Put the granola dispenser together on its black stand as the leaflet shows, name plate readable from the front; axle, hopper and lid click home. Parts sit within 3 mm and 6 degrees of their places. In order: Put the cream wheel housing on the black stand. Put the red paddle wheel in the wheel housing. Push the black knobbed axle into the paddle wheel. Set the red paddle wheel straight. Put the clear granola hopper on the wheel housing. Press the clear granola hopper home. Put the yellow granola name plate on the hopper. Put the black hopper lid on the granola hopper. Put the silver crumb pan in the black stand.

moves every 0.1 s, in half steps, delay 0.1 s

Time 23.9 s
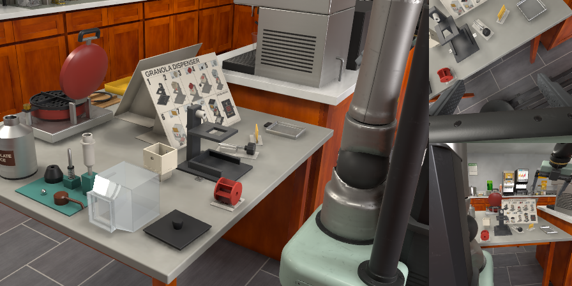C524 R617581580455582536580520556110e593518485

hold
R500504500
R500516500e500516500
R500530500e500534500
R500542500e500542500
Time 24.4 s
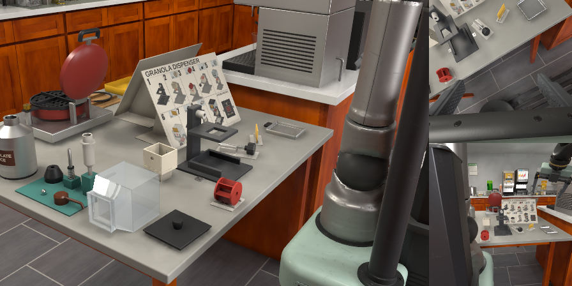C524 R616585580455582536580520556110e593521485

R500552500e501542503
R500550500e501540503
R500542500e500540500
R500540500e500540500
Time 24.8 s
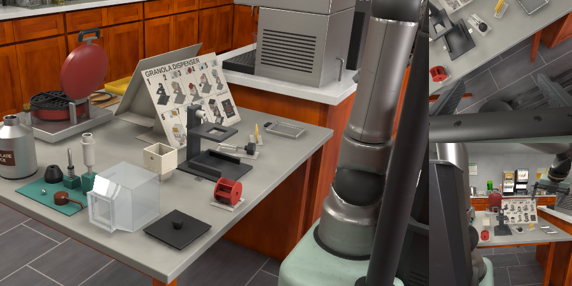C524 R617596580455582536580520556110e593530485

R500538500e500540500
R500538500e500540500
R500538500e500540500
R500538500e500540500
